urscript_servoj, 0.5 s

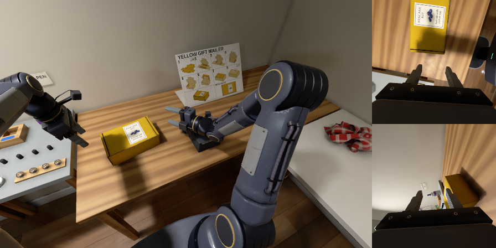R joints 10 24 -10 124 -63 -56 109, 531 -186 150, 82 55 -14, -16 -2 -99, 60. L joints -32 32 -33 76 9 76 -83, 523 149 187, 2 -21 -98, -99 -11 0, 60. Torso joints 420. Base. Camera 45 -35 634, 62 -29 -73, -43 -90 0
servoj([0.1706, 0.4138, -0.1827, 2.1646, -1.0976, -0.9779, 1.9072]) # right
rq_move(117) # right
servoj([-0.5511, 0.5529, -0.5789, 1.3256, 0.1569, 1.3226, -1.4520]) # left
rq_move(116) # left
set_torso([0.420])
set_base([0.000, 0.000, 0.0000])

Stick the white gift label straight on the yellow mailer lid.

halt
